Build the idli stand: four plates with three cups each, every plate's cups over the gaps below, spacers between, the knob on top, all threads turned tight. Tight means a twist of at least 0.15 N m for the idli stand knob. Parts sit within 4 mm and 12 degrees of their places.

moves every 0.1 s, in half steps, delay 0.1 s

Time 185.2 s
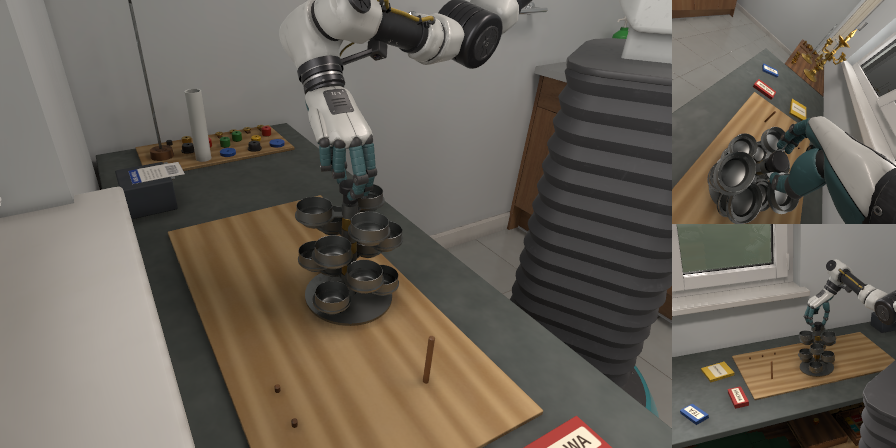C532 R504579402500600500544500410037t514521625i524573626m506573626r490540566l478539559e557536465

R503496502
hold
hold
R504496501500502500500t501506500i500494500m500495500
R504498501500508500500
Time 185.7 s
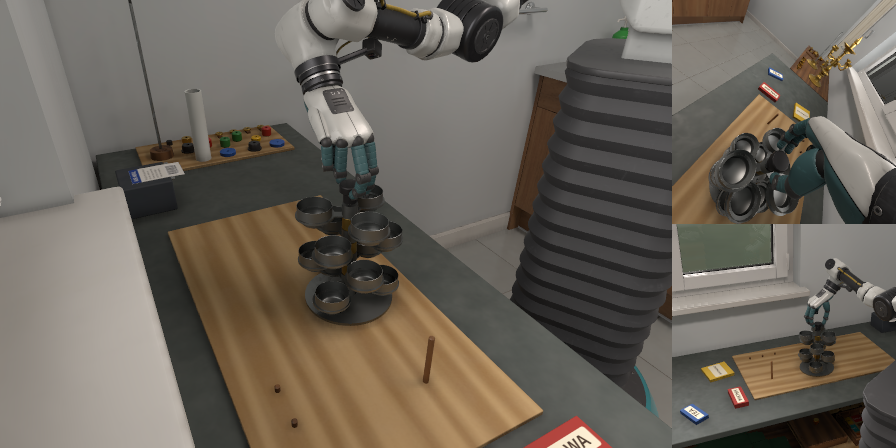C532 R504579402500600500547500412037t514521625i524573626m506573626r490540566l478539559e557534464

R503498502500518500500t500505500m500495500
R503498502500530500500t501506499i499497499m500498499r500500499l501500500
R504498501500552500500t501512497i499495498m500497498r500500497l501500497
R503498500500572500500t502510497
R504496501500588500500t502511498i499493499m500495499r500500497
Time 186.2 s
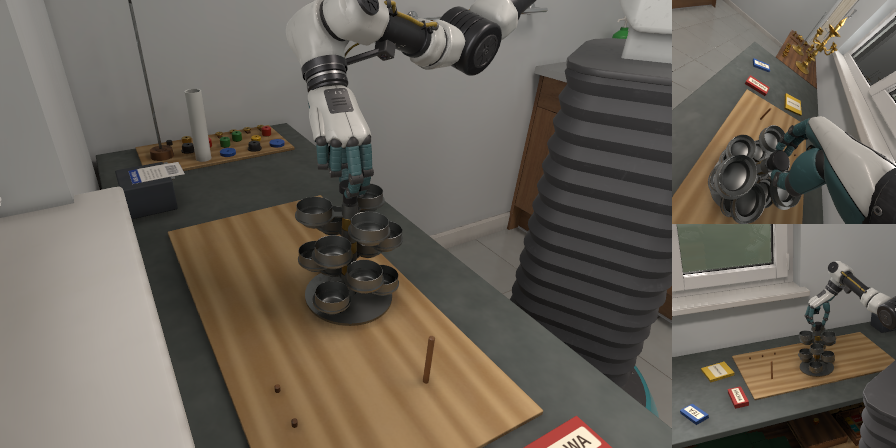C532 R504579402500600500525500403027t514526624i524567625m506568625r490540565l479539558e560543469

R504496498500598500500t502513497i499491498m500494498r500500497l500500498
R504496498500602500500t503516496i499490498m500492498r500500497l500500498
R504496498500604500500t503515496i499492498m500494498r500500497l501501498
R503496500499602502500t503512497i499494498m500496499r500500497l501501498
R503496500502602501500t503509498i499495499m500497499l500501498
